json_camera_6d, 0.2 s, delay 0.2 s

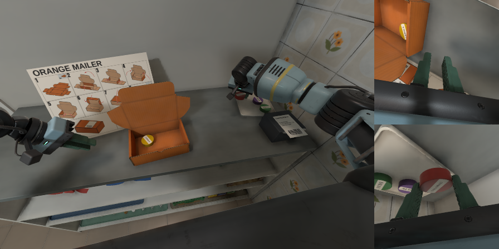R 271 -154 714, 28 23 93, -86 -38 35, 50. L -324 66 465, 47 35 81, -81 53 24, 20. Base. Head -12 48. Camera 506, 0 -67 -75
{"right": {"position": [0.271, -0.154, 0.714], "rotation": [-0.434, 0.897, -0.088, -0.856, -0.380, 0.351], "gripper": 0.050}, "left": {"position": [-0.324, 0.066, 0.465], "rotation": [0.348, 0.768, -0.538, -0.810, 0.535, 0.240], "gripper": 0.020}, "base": [0.000, 0.000, 0.000], "head": [-0.207, 0.843]}

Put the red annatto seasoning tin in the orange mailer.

{"right": {"position": [0.193, -0.104, 0.650], "rotation": [-0.281, 0.925, -0.255, -0.947, -0.224, 0.232], "gripper": 0.038}, "left": {"position": [-0.324, 0.067, 0.465], "rotation": [0.348, 0.768, -0.538, -0.811, 0.535, 0.239], "gripper": 0.020}, "base": [0.000, 0.000, 0.000], "head": [-0.206, 0.843]}
